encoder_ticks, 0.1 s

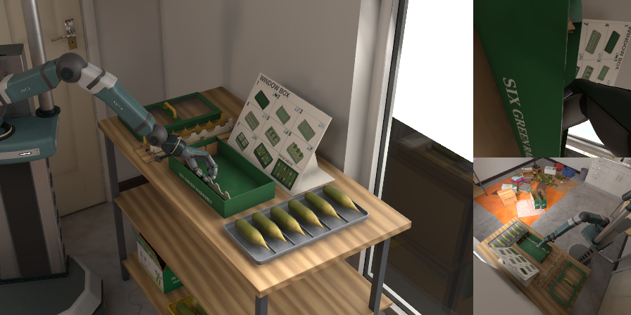R joints -76 57 81 -15 -61, 267 719 894, 64 36 -68, -50 87 -1, 0, tips 15 39 124, 20 55 125, 3 54 125. Torso joints 655. Base. Camera 2177 495 2199, -83 14 -54, 17 99 0
1188,2702,2971,1873,1353,0,15,39,124,20,55,125,3,54,125,655,0,0,2048

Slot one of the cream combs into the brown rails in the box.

1188,2685,2977,1884,1352,7,15,36,124,20,58,125,2,58,125,655,0,0,2048
